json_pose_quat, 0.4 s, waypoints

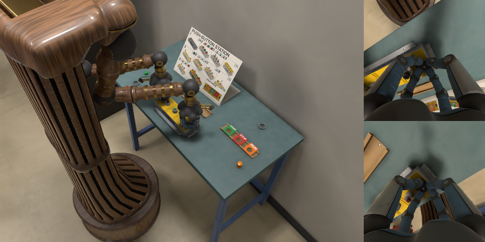R 388 -307 74, 0 0 -100, -100 2 0, 13, tips 0 -19 177, 15 5 176, 9 14 175, -20 8 177. L 413 -49 74, 0 0 -100, -21 98 0, 18, tips 0 19 177, 19 1 178, -2 -18 177, -19 -2 178. Base. Camera -389 -1063 1458, 43 45 -78, 73 -68 1
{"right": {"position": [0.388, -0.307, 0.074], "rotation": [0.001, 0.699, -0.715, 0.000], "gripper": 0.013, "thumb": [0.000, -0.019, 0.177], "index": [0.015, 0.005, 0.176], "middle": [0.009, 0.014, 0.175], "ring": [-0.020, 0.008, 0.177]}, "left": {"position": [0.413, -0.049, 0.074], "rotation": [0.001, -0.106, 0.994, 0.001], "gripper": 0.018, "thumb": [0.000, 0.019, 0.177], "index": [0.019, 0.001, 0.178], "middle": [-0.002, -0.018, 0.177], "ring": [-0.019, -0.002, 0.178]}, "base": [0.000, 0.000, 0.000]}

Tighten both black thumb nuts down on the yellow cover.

{"right": {"position": [0.389, -0.305, 0.073], "rotation": [0.001, 0.649, -0.761, 0.000], "gripper": 0.000, "thumb": [0.001, -0.003, 0.168], "index": [-0.002, 0.011, 0.165], "middle": [0.001, -0.004, 0.165], "ring": [0.004, -0.012, 0.162]}, "left": {"position": [0.412, -0.050, 0.075], "rotation": [0.000, -0.101, 0.995, 0.001], "gripper": 0.003, "thumb": [-0.001, 0.005, 0.168], "index": [-0.004, 0.011, 0.163], "middle": [0.009, 0.004, 0.163], "ring": [0.004, -0.010, 0.163]}}
